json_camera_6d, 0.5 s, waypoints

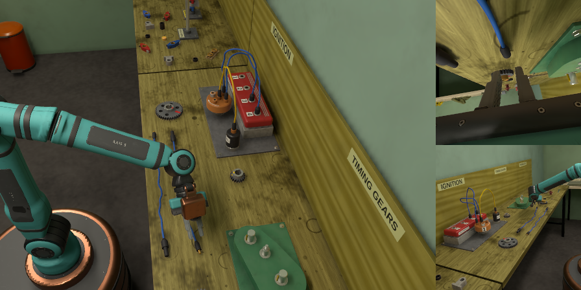R -69 274 1130, 23 97 -3, 94 -21 26, 23. Camera 1884, 3 -71 -71
{"arm": {"position": [-0.069, 0.274, 1.130], "rotation": [-0.248, 0.083, 0.965, 0.941, -0.214, 0.260], "gripper": 0.023}}

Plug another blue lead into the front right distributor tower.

{"arm": {"position": [-0.065, 0.310, 1.152], "rotation": [-0.253, 0.067, 0.965, 0.941, -0.214, 0.261], "gripper": 0.030}}
